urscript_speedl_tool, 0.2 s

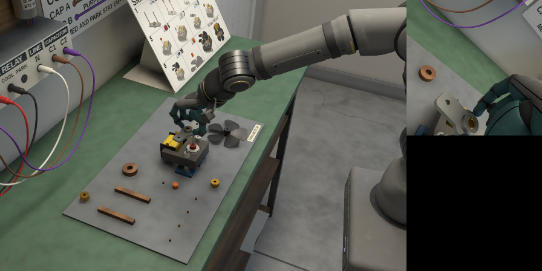R -13 612 763, 2 100 1, -80 1 60, 16, tips 15 19 91, 15 57 92, 5 38 54. Base. Camera 1608, 2 63 77, 100 -3 0

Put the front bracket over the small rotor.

speedl(in_tool([-0.093, 0.037, 0.014, -0.04, 0.02, -0.56]), a=5)
rq_move(252)
set_thumb([0.000, 0.000, 0.000])
set_index([0.000, 0.000, 0.000])
set_middle([0.000, 0.000, -0.009])
set_base([0.000, 0.000, 0.00])
